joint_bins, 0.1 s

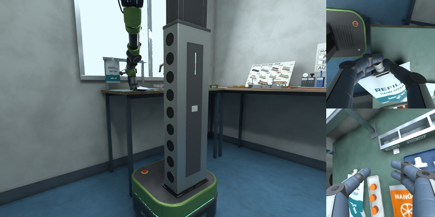R joints 35 -8 91 71 -91 50, 474 -274 978, 57 30 -76, -8 -90 -42, 38, tips 0 -28 145, 12 27 147, -12 27 147. L joints -27 -36 95 -63 -15 -97, 268 147 841, 20 -15 -97, 98 -3 21, 4, tips 0 12 144, 12 -3 142, -12 -17 147. Torso joints 836. Base. Camera -779 665 864, 79 -59 -15, -60 -80 -1

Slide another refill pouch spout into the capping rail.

128 128 128 128 128 128 78 128 128 128 128 128 128 128 128 128 126 129 127 126 126 132 0 128 129 128 128 129 128 128 128 128 128 128 128 128
